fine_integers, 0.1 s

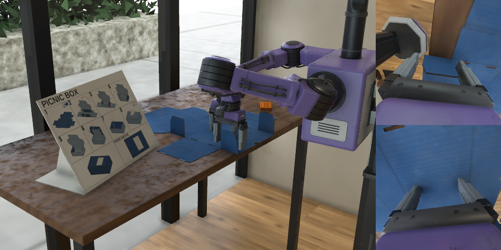R 490 0 15, 0 0 -100, -99 10 0, 94. L 391 136 37, 0 0 -100, 99 -11 0, 94. Base. Camera -337 1499 671, 52 -78 -35, -83 -55 0
49017,-47,1483,21019,-23342,29,9374,39085,13560,3747,-23404,-20944,4,9400,0,0,0

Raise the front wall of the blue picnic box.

48941,-97,389,20991,-23315,84,9400,39184,13505,3640,-23404,-20944,5,5400,-2,-1,1
